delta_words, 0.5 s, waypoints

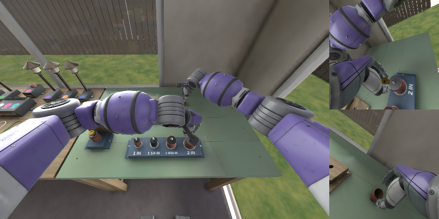R 129 462 527, 0 100 0, 0 0 100, 49, tips 15 15 124, 24 79 125, 6 79 125, -10 40 66. L 105 404 237, 0 100 0, -75 0 -66, 18, tips 15 -31 124, 24 -63 125, 6 -64 125, -10 -43 56. Base. Head 0 48. Camera 528, 0 74 67, 100 0 0

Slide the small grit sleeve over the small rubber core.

R right 0 close 1t500500500i500500500m500499500r500500500 L right 15 down 4 near 9 cw 1 close 14t501489497i499506498m500505498r500500500 B500500500
